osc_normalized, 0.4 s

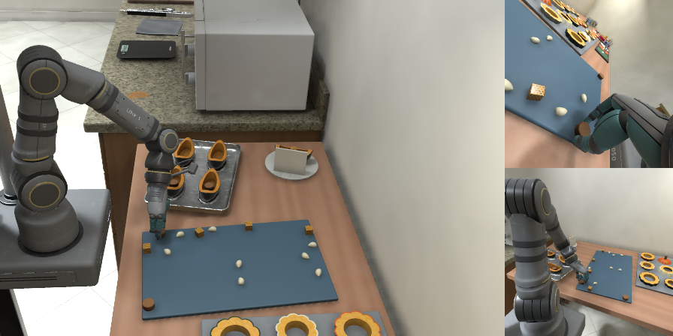R 321 -16 885, 0 0 -100, -19 -98 0, 14, tips 13 21 105, 12 58 106, 5 37 62. Base. Camera 412 -975 1746, 10 81 -58, 99 -9 5

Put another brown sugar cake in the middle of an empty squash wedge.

[-0.002, 0.001, -0.006, 0.000, 0.000, 0.000, 1.00, 0.001, 0.026, -0.008, 0.007, -0.037, -0.012, 0.000, 0.000, 0.000, 0.000, 0.000, 0.000]
